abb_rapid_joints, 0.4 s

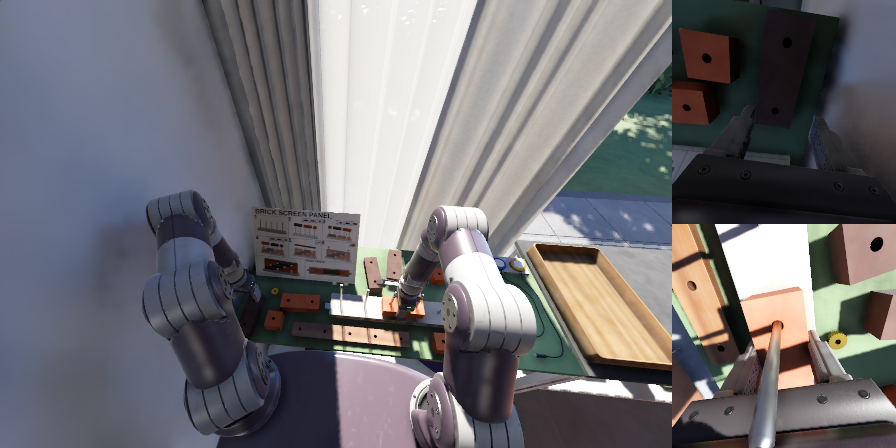R joints -1 43 35 97 8 5 82, 389 -180 60, 0 1 -100, 100 2 0, 55. L joints 32 39 33 99 0 9 -34, 351 372 89, 0 0 -100, 3 100 0, 69. Torso joints 813. Base. Camera 22 11 887, 66 8 -74, 12 -99 0
T_ROB_R: MoveAbsJ [-1.0,42.7,35.4,97.2,7.9,4.7,81.8], vmax, fine, tool0;
T_ROB_R: g_MoveTo 54.7;
T_ROB_L: MoveAbsJ [32.3,39.3,32.7,98.7,-0.4,8.8,-33.8], vmax, fine, tool0;
T_ROB_L: g_MoveTo 69.0;
Set_torso [812.6];
Set_base [0.0,0.0,0.0];

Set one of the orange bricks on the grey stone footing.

T_ROB_R: MoveAbsJ [-1.0,42.8,35.2,97.1,7.6,5.0,82.1], vmax, fine, tool0;
T_ROB_R: g_MoveTo 44.7;
T_ROB_L: MoveAbsJ [35.4,36.2,38.1,104.4,-2.9,1.1,-34.4], vmax, fine, tool0;
Set_base [0.2,-0.1,0.0];
